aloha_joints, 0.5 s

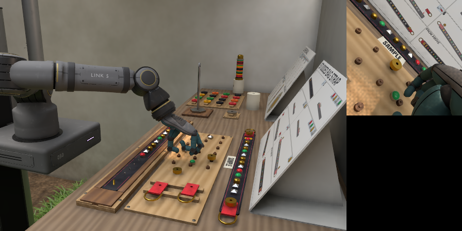R joints 65 74 88 106 -101 56 48, 559 -24 811, -1 0 -100, 100 2 -1, 16, tips 14 19 91, 14 59 92, 5 36 63. Torso joints 433. Base. Camera 778 -741 1140, -32 91 -28, 94 33 1
[1.136, 1.283, 1.531, 1.852, -1.764, 0.986, 0.846, 0.20, 0.014, 0.019, 0.091, 0.014, 0.059, 0.092, 0.005, 0.036, 0.063, 0.433, 0.000, 0.000, 0.000]

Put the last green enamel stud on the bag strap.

[1.047, 1.306, 1.481, 1.747, -1.786, 0.957, 0.834, 0.20, 0.014, 0.019, 0.091, 0.014, 0.059, 0.092, 0.005, 0.036, 0.062, 0.433, 0.000, 0.000, 0.000]
